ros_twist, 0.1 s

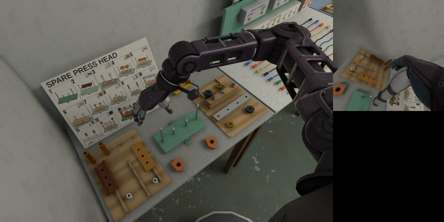R 436 -232 245, 0 0 -100, 73 68 0, 81, tips 13 -10 103, 18 89 104, 3 90 105, -11 90 102, -24 88 86. Base. Camera 248 50 741, 27 -51 -81, -92 -39 -6

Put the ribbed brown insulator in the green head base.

twist: {linear: {x: 0.012, y: 0.016, z: 0.088}, angular: {x: -0.03, y: 0.03, z: 0.05}}
gripper: {position: 0.079}
thumb: {thumb_x: 0.001, thumb_y: 0.060, thumb_z: 0.005}
index: {index_x: 0.000, index_y: -0.060, index_z: 0.005}
middle: {middle_x: 0.000, middle_y: -0.060, middle_z: 0.000}
ring: {ring_x: 0.000, ring_y: -0.059, ring_z: 0.000}
little: {little_x: 0.000, little_y: -0.045, little_z: 0.020}
cmd_vel: {linear: {x: 0.000, y: 0.000}, angular: {z: 0.00}}
